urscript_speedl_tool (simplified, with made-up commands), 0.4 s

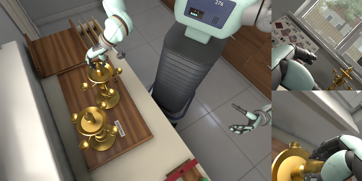R -140 518 404, 0 100 -1, -100 0 -9, 21, tips 11 22 104, 21 55 105, 4 56 105. L 395 580 216, -92 -9 37, 37 9 93, 81, tips 13 10 103, 18 -89 104, 3 -89 105. Camera 829, 2 87 49, 100 -2 0

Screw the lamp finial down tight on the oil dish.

right: speedl(in_tool([0.002, 0.000, 0.001, 0.00, 0.00, 0.00]), a=5)
right: rq_move(183)
right: set_thumb([-0.031, -0.064, 0.024])
right: set_index([0.007, 0.036, 0.012])
right: set_middle([0.000, 0.037, 0.015])
left: speedl(in_tool([0.000, -0.001, -0.001, 0.00, 0.00, 0.00]), a=5)
left: rq_move(0)
left: set_thumb([0.000, 0.000, 0.000])
left: set_index([0.000, 0.000, 0.000])
left: set_middle([0.000, 0.000, 0.000])
